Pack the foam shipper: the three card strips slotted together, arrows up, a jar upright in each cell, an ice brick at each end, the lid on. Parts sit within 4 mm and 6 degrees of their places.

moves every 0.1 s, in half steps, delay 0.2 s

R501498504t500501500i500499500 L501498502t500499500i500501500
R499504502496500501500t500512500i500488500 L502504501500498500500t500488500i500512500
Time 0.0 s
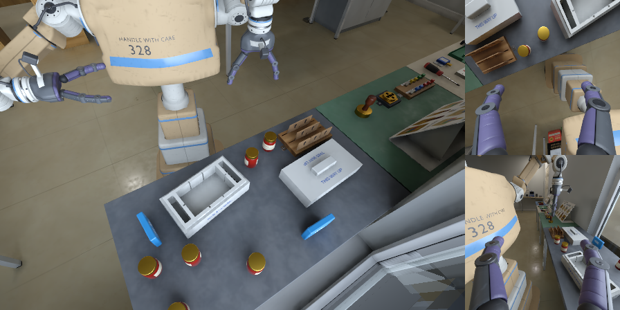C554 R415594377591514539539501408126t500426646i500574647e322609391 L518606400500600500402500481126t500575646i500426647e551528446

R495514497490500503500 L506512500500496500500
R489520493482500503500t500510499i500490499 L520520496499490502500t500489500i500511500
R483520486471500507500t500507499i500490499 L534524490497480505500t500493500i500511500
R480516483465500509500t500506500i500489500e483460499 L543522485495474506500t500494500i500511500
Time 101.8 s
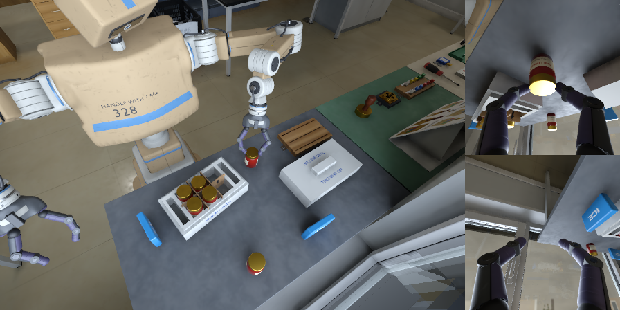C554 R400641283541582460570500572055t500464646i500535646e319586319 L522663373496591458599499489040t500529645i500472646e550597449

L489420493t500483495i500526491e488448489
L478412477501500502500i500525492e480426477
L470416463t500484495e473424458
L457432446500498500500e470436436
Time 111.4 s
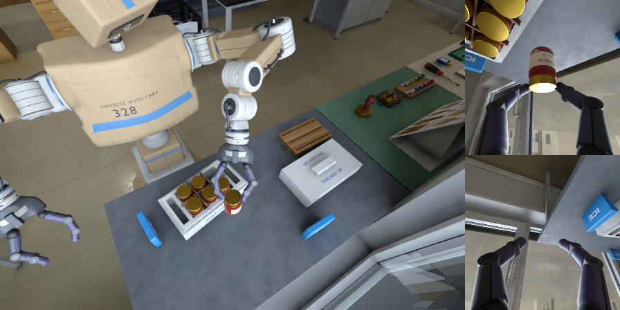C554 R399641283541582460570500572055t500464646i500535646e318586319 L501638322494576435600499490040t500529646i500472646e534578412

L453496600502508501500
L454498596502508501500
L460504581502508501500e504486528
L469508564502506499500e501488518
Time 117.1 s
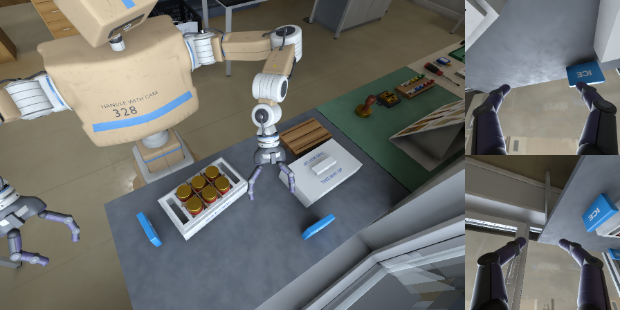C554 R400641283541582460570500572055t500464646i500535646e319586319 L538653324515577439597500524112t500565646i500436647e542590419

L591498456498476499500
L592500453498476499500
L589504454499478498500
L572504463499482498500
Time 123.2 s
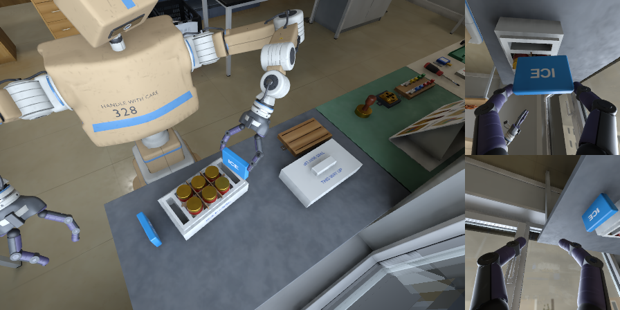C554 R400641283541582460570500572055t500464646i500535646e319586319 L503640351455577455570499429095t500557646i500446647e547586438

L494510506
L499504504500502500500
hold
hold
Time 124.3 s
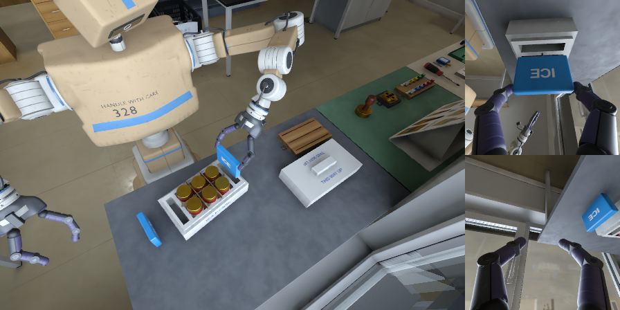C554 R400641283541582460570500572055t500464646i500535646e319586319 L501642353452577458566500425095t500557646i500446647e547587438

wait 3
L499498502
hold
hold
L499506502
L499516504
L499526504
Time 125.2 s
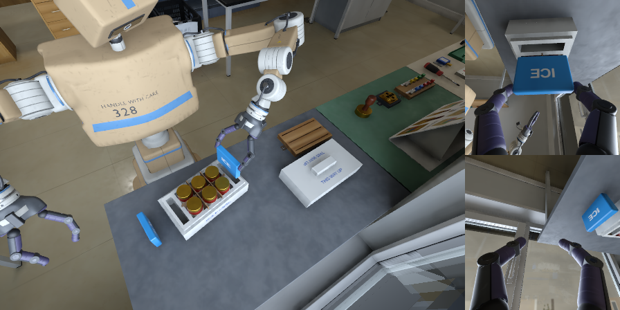C554 R399641283541582460570500572055t500464646i500535646e319586319 L500643352452577458566500425095t500557646i500446647e547587437

L499528502
L499524502
L499516502
L501510502
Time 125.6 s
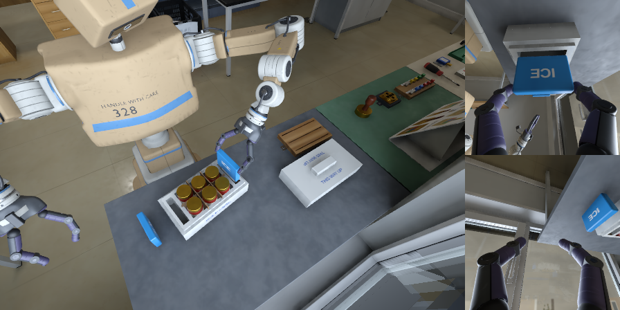C554 R400641283541582460570500572055t500464646i500535646e319586319 L500649353452577458566500425095t500557646i500446647e548590437

L501508502
hold
hold
hold
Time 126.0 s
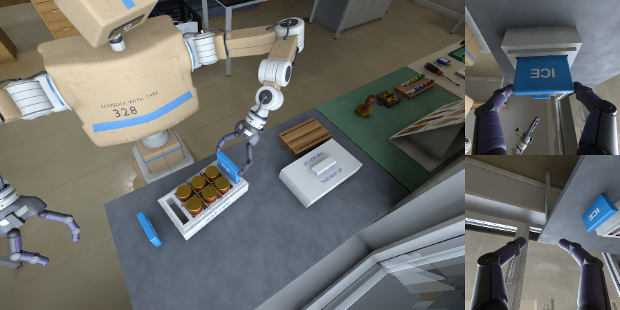C554 R400641283541582460570500572055t500464646i500535646e319586319 L501651353452577458566500425095t500557646i500446647e548592437

L499504502
L499512502
L499524502
L499532502
L499534502
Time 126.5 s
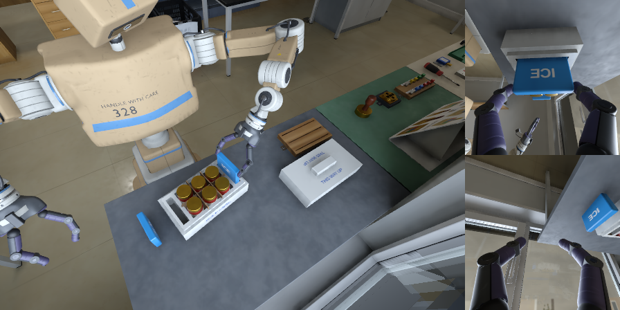C554 R399641283541582460570500572055t500464646i500535646e319586319 L500654353452577458566500425095t500557646i500446647e548593436

L499534502
L501524502
L501514502
L499506504
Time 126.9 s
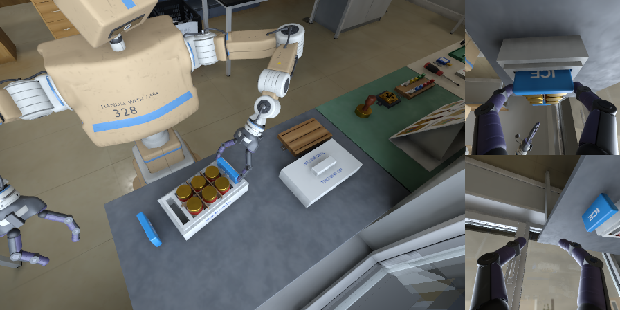C554 R400641283541582460570500572055t500464646i500535646e319586319 L500662353452577458566500425095t500557646i500446647e549597435

hold
L499498502
hold
hold
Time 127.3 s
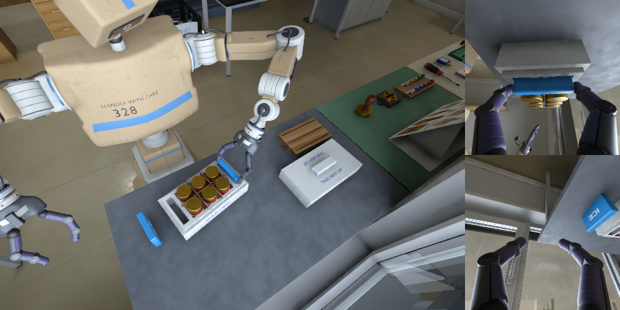C554 R399641283541582460570500572055t500464646i500535646e319586319 L500663353452577458566500425095t500557646i500446647e549597435

Rt500494500i500506500 Lt500489501i500516500
Rt500482500i500518500 L499496502t500496500i500506500
Rt500474500i500528500 Lt500501500i500499500
R501498504 L499492502t500503500i500497500
R506502505499494502500t500487499 L499480502t500505500i500495500e498484501
R511506507500488506500 L501464502t500505500i500494500
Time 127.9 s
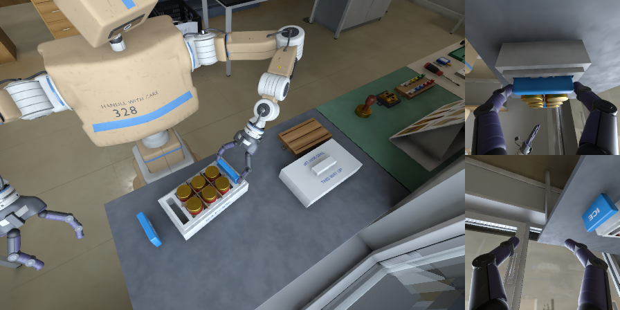C554 R400641283541582460570500572097t500443647i500556647e319586319 L500663353452577458566500425098t500558646i500444647e549597435

R521508513501480510500i500501500 L506436505500494500500t500503500
R530506516502472512500t500501500 L515414508500488500500t500501500i500498500
R533504519502466514500t500501500 L527418513501478498500t500499500
R533504519502466514500 L536440516503470497500
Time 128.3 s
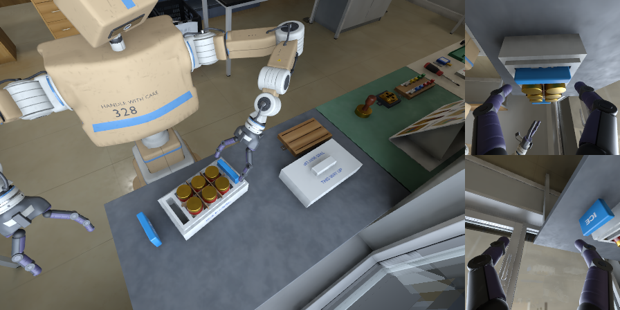C554 R403643285541585465561504579113t500435646i500564647e323585317 L501653353453577456568500427109t500563646i500438647e548591439

R535504519503466511500 L541458519502464499500
R535504519503466510500 L544472520502462499500
R532504517502466508500 L544480520503464497500
R532504517502464508500 L544484520503464497500
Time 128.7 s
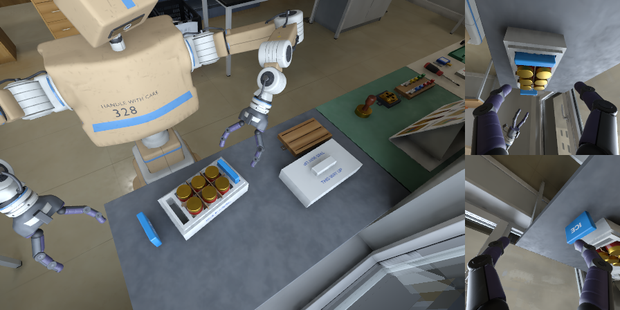C554 R410644289539589477538506592112t500436646i500564647e331582314 L510641356465578448583500445108t500562646i500438647e548589448

R532506517502464508500 L543488518504462499500
R532504517502464508500 L545490518502462499500
R532504517504464505500e542490494 L545490518502462499500e496490516
R532504517503464503500e540490494 L543492518504462499500
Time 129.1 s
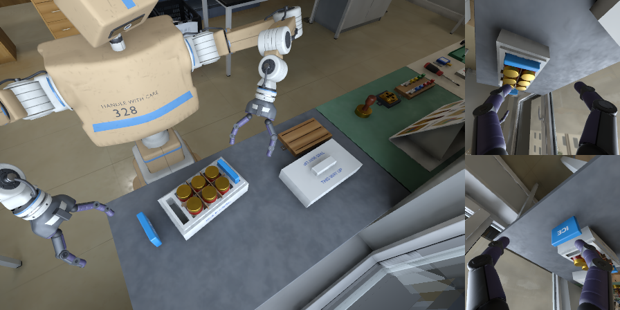C554 R419646293538592491509506599112t500436646i500564647e339581312 L521638360483579441596500473108t500562646i500438647e548589453

R532506517502464501500 L543494518504462499500
R532506517502464501500 L543496518504462499500
R532506517504466501500 L541498519504462499500
R532506517504466499500 L541500517504464499500
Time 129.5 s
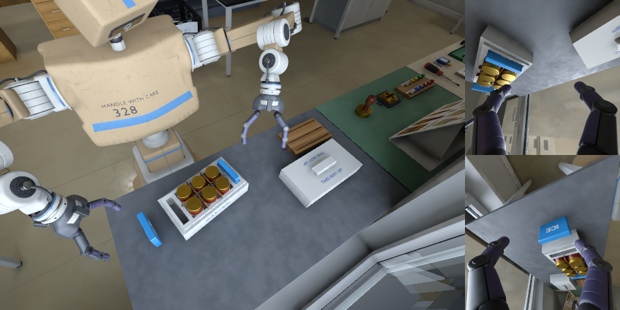C554 R425648296537593502485504599112t500436646i500564647e348579310 L530638364498580441600501498108t500562646i500438647e547587456

R530508516503466497500 L536502514502468499500
R531510518503464497500 L529504512502474499500
R532512517505464494500 L515506508502484499500
R532514515505466494500 L503508503
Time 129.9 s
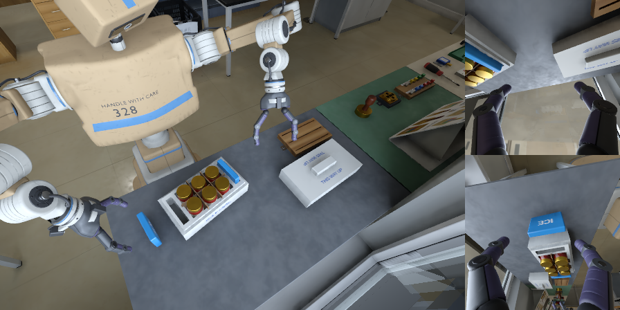C554 R433650300535593514460501592112t500436646i500564647e357580309 L540638367513582444597501523108t500562646i500438647e547586456

R523522514503472495500
R516524510501482496500 L498500501
R506520506501492498500
R501512502 L496498501
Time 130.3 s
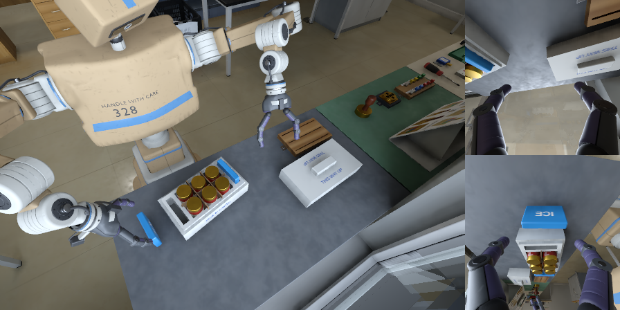C554 R439655303533591525439500579112t500436646i500564647e364583309 L541640368515582445596500527108t500562646i500438647e547587456

R496506501500500500500
hold
hold
hold
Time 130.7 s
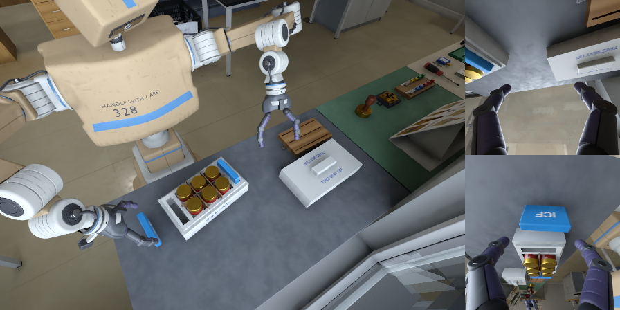C554 R440657304533591526438500578112t500436646i500564647e365584308 L541640368515582445596500527108t500562646i500438647e547587456

R498498501
hold
L496496501
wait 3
R495504504
R494512506
R494524506500502500500
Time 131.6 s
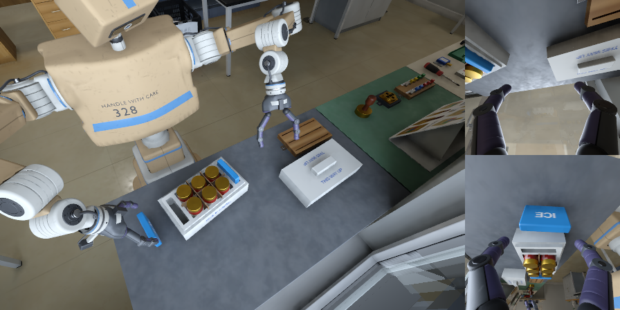C554 R440657304533591526438500578112t500436646i500564647e365584308 L541640368515582445596500527108t500562646i500438647e547587456

R494534506
R495532504
R497524503t500506500i500494500
R498518501t500505501i500496501
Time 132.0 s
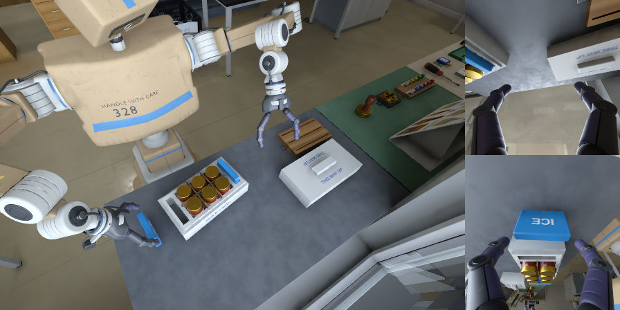C554 R439665305533591526439500579112t500436646i500564647e364588307 L541640367515582445596500527108t500562646i500438647e547587456

R498510501t500512502i500482502
Rt500502500i500496500
Rt500496499
Rt500506501i500489501
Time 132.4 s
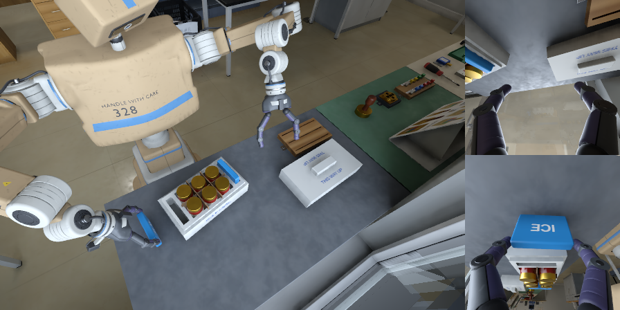C554 R439667305533591526439500579098t500442646i500556647e364590306 L541640368515582445596500527108t500562646i500438647e547587456

Rt500519501i500470499
Rt500530500i500457495
hold
Rt500532498i500455492
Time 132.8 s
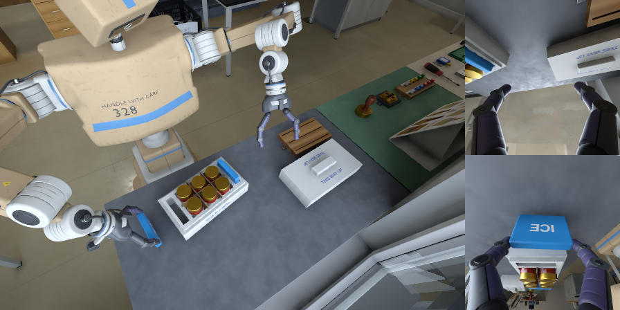C554 R439667305533591526439500579094t500444647i500553648e364590306 L541640367515582445596500527108t500562646i500438647e547587456

Rt500531497i500456492
R496498501t500529498i500458493
Rt500526498i500461494
R496498501t500524499i500464496
Rt500521500i500468497
Rt500518500i500473498
Rt500516501i500476499
R496490501t500513501i500479500
R498474501t500512501i500480500
R501448502
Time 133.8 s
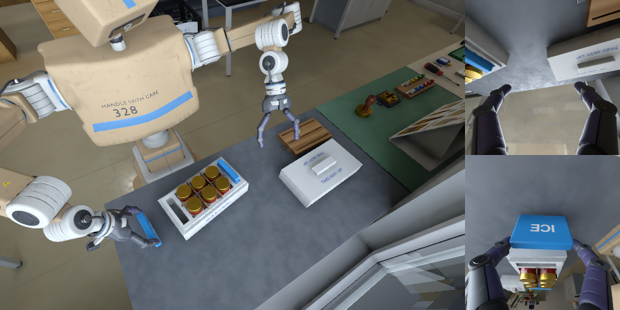C554 R439666304533591526439500579095t500443646i500554647e364589306 L541640367515582445596500527108t500562646i500438647e547587456

R504420505t500514500i500478499
R514404512t500515500i500477499e520444523
R532404522500498500500t500516501i500476499
R552420534500494500500t500516501i500477499
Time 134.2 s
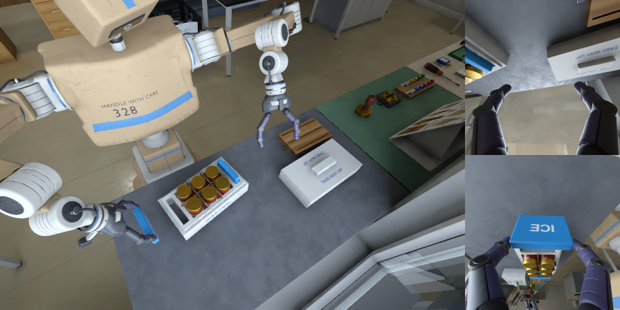C554 R441649306533591526439500579095t500443646i500554647e365581309 L541640368515582445596500527108t500562646i500438647e547587456

R570446546500492500500t500515501i500478500
R573474549500494500500
R565492541499494498500
R539506526
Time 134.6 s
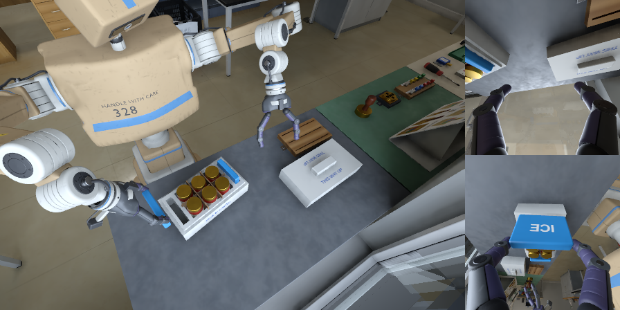C554 R454640314532591527435500576095t500443646i500554647e378574316 L541640368515582445596500527108t500562646i500438647e547587456

R514510512
R499508504
hold
R496498501
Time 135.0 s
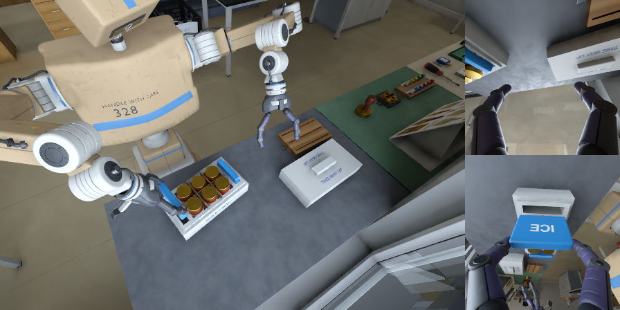C554 R460642317532591528434500575095t500443646i500554647e383576317 L541640367515582445596500527108t500562646i500438647e547587455

hold
hold
hold
hold
hold
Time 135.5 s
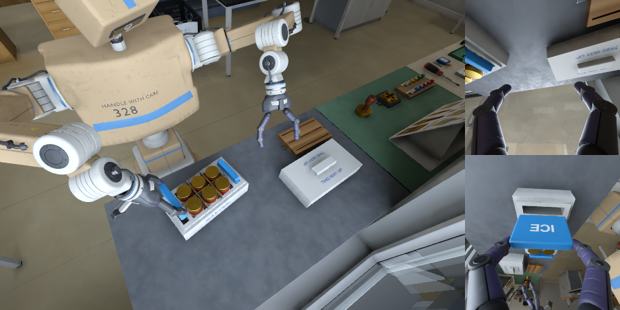C554 R460642317532591528434500575095t500443646i500554647e382576316 L541640368515582445596500527108t500562646i500438647e547587456

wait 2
R497504503
R497510503501500502500
R497518503
R497524503
R496524501
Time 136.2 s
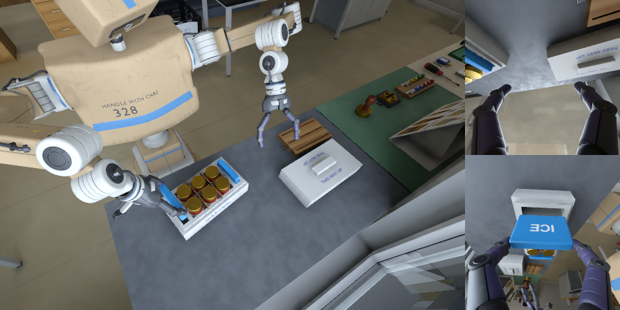C554 R460646318531591528434499575095t500443646i500554647e383577316 L541640368515582445596500527108t500562646i500438647e547587456

R496518501
R496514501 L496496501
R496510501
R496508501
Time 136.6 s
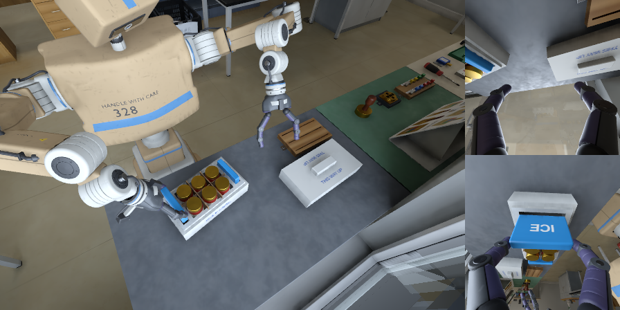C554 R460650318531591528434500575095t500443646i500554647e383580315 L541640368515582445596500527108t500562646i500438647e547587456

R496504501
R496502501
hold
hold
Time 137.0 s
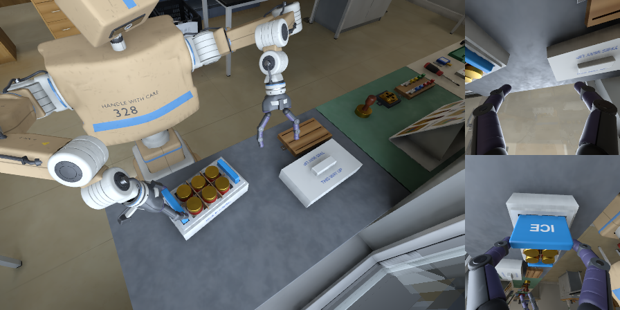C554 R460651318531591528434500575095t500443646i500554647e383581314 L541640368515582445596500527108t500562646i500438647e547587456

hold
R496504501
R496512501
R498524501
R498530501
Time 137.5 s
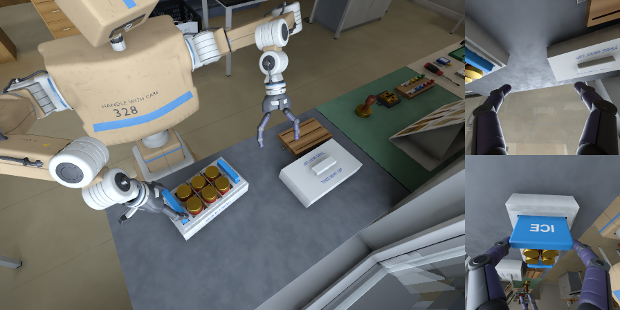C554 R460653318531591528434500575095t500443646i500554647e383582314 L541640368515582445596500527108t500562646i500438647e547587456

R496536501
R496532501
R496526501
R496514501
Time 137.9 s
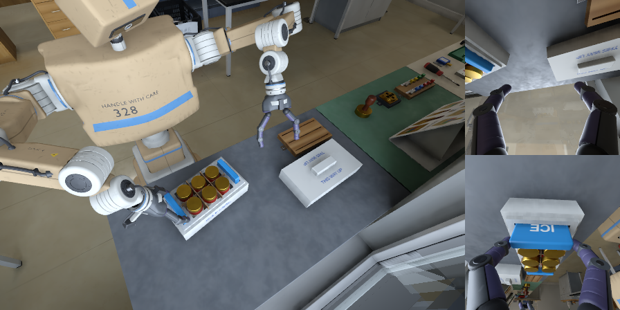C554 R460661318531591528434499575095t500443646i500554647e383586312 L541640367515582445596500527108t500562646i500438647e547587456

R496506501
hold
hold
Rt500511501i500483500 Lt500502500i500498500
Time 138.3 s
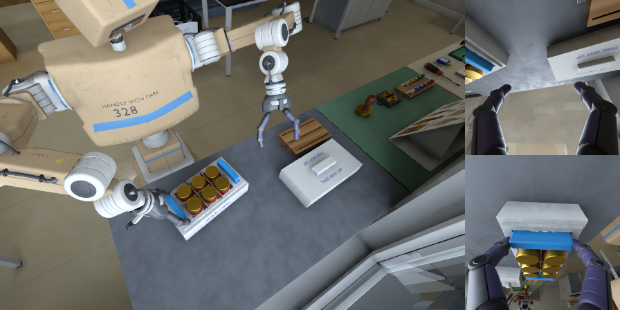C554 R460663318531591528434500575095t500443646i500554647e383588312 L541640368515582445596500527108t500562646i500438647e547587456

R496496501t500504500i500494500 L496496501
Rt500499500i500501500
R499494502t500497500i500503500 L498498501
R499482502t500495500i500505500 L506502500500498500500
R496464501t500495500i500507500 L520508498502494501500
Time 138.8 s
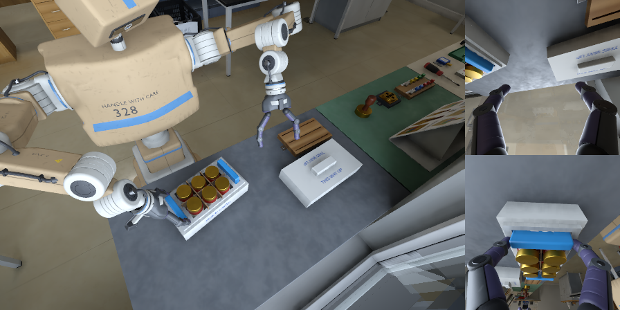C554 R460662318531591528434500575100t500440646i500556647e383588312 L541641367515582445596500527112t500564646i500436647e547587456

R489438497498506501500t500498500i500505500 L546512494504490501500
R479418492499512502500 L570514489507486502500
R464422486497522503500 L586514487509482503500e499492469
R452442479497532505500e455462503 L592514485511480503500e498490459
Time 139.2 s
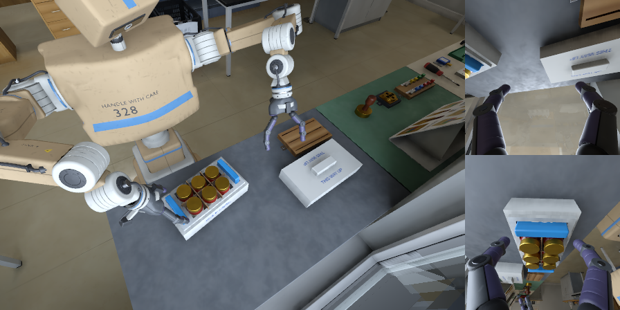C554 R457649316532591525439500579109t500437646i500562647e381581313 L553644366518585450593501536112t500564646i500436647e548588454

R446462474497534505500 L592514485511480501500e498494452
R446472473495536506500 L593518484509480502500
R446480474495536504500 L592520485509480502500
R444484475496536501500 L584524487507482502500
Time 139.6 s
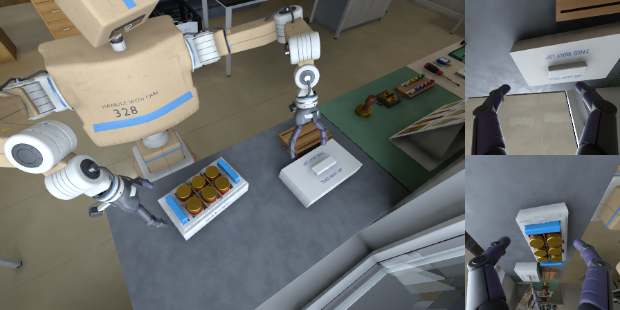C554 R448642311534593514459501591109t500437646i500562647e369575313 L571648363521588458588501547112t500564646i500436647e547587445

R444488475496538501500 L560528490504486501500
R446490474496538499500 L532528495502492499500
R444490475497536497500 L513522500501496498500
R444492475497536497500 L501510502
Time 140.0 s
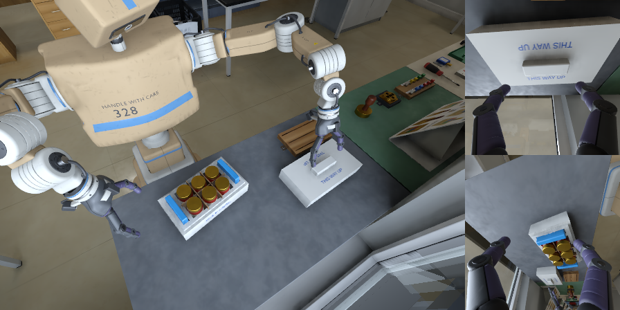C554 R435639304537593500489505599109t500437646i500562647e357575312 L585655361523591465583501555112t500564646i500436647e547588435

R444494475497536497500 L496502501
R446494474496536495500
R446494474498536494500 L498498501
R446496474498536492500e452506508
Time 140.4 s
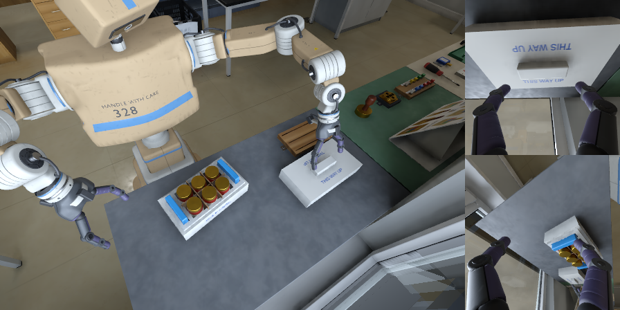C554 R425638298538592489513507599109t500437646i500562647e345577312 L586656361524591465583500556112t500564646i500436647e547589435

R446498474497536490500e450498515
R446496474497536490500e451500517
R446498474497536489500e452510515
R446498474497534489500
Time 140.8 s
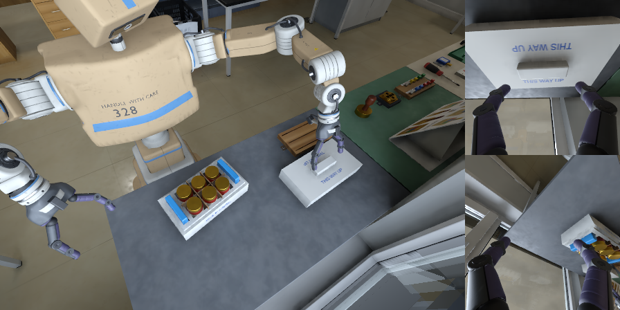C554 R413638291540588475542506590109t500437646i500562647e333577315 L586656361524590465583500556112t500564646i500436647e547589435

R446500474498534486500
R448502474498534486500
R456504480498528488500
R466504485499522490500
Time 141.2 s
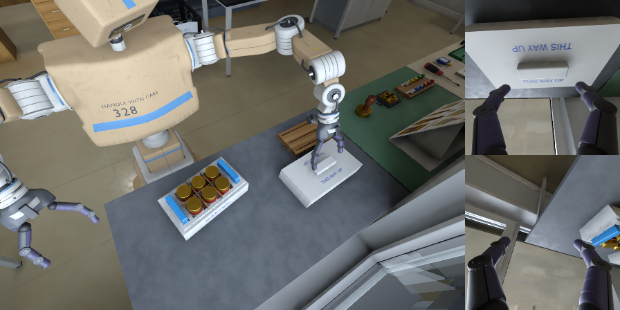C554 R403638286541584465562503578109t500437646i500562647e322583318 L585656361524590465583500556112t500564646i500436647e547589435

R481508491
R493508498499504498500
R499504502
R499500502
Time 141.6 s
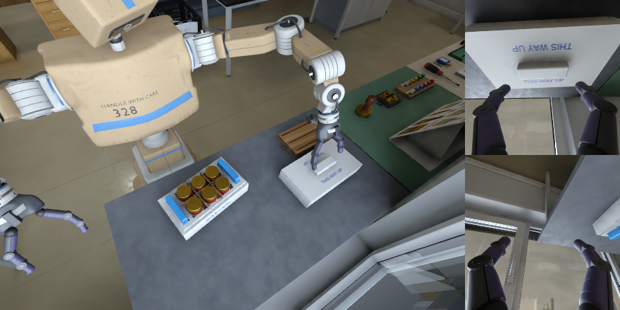C554 R399640283541582460570500572109t500437646i500562647e318586319 L585656361524590465583500556112t500564646i500436647e547589435

hold
hold
R499498502 L499504502
L499514502
L499526502
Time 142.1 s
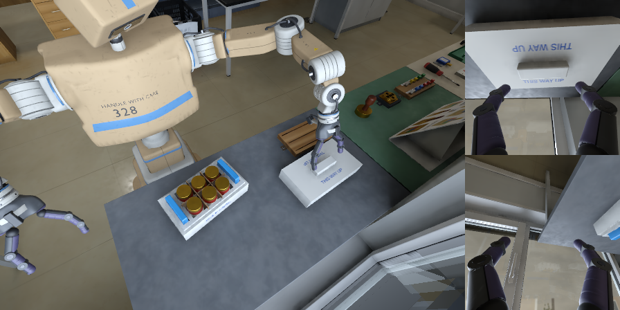C554 R399641283541582460570500572109t500437646i500562647e318587319 L585657361524590465583500556112t500564646i500436647e547589435

L499532502
L499530502
L497524503t500494500i500504500
L497516503
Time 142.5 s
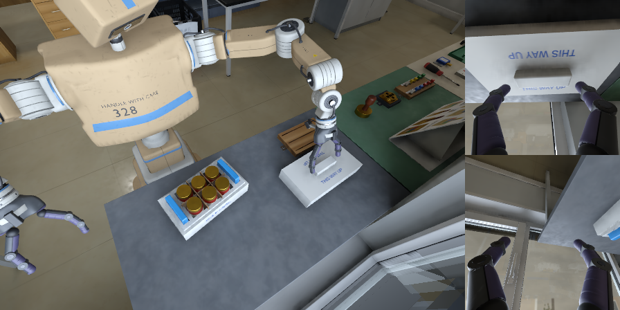C554 R399641283541582460570500572109t500437646i500562647e318587319 L586663361524591465583500556112t500564646i500436647e548593435

L499508502t500495500i500504500
L499502502t500498500i500504500
Li500504500
Lt500498500i500504500
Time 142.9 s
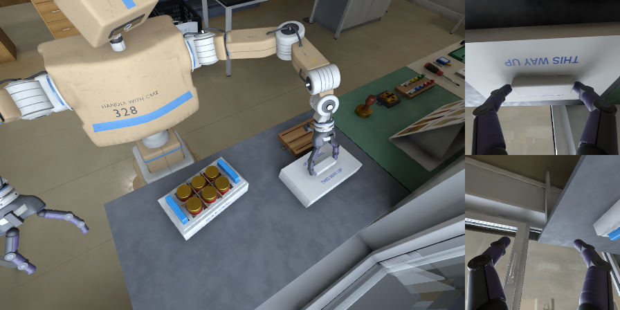C554 R399641283541582460570500572109t500437646i500562647e318587319 L586666361524590465583500556101t500558646i500441647e548594436

Lt500497500
Lt500491501i500515501
Lt500480501i500532499
L499496502t500474500i500541496
L499482502t500477500i500535497
L496464501t500479499i500530497
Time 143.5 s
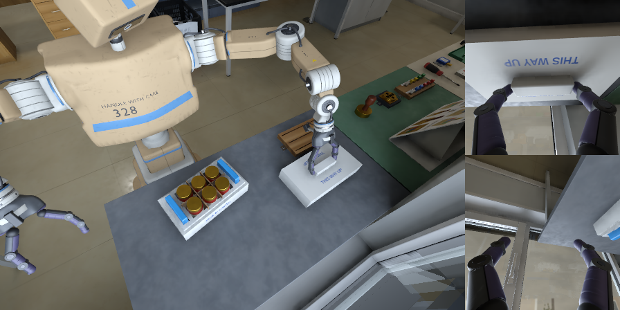C554 R399641283541582460570500572109t500437646i500562647e318587319 L586666361524590465583500556094t500556646i500446647e548594436

L485438498t500484500i500522499
L469422495501498502500t500489500i500515500e486458490
L446420487t500493500i500510500e483454486
L424430483500498500500t500496500i500506500e483458484
